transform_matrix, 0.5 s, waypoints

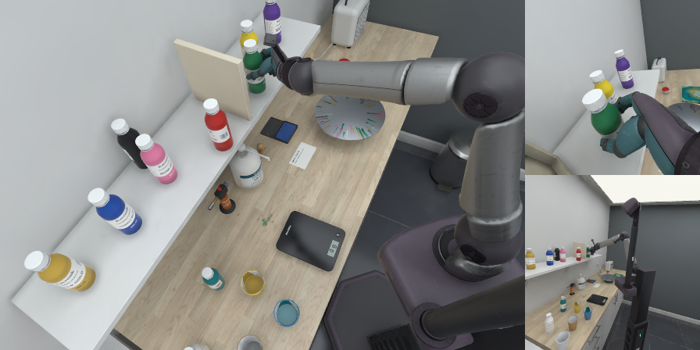R 666 339 1449, 48 67 -57, 82 -58 0, 44, tips 15 17 124, 23 75 126, 6 78 125, -10 43 56, -22 42 51. Camera -41 457 2036, 52 -6 -85, -28 -96 -10
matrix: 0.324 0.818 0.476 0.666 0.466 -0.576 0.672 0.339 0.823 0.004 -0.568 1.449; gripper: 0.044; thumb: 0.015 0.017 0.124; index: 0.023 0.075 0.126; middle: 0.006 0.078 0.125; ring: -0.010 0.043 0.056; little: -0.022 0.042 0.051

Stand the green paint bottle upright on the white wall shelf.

matrix: 0.315 0.827 0.466 0.666 0.472 -0.563 0.679 0.338 0.823 0.006 -0.568 1.444; gripper: 0.030; thumb: 0.018 0.047 0.116; index: 0.022 0.060 0.123; middle: 0.006 0.062 0.121; ring: -0.010 0.043 0.055; little: -0.022 0.041 0.051
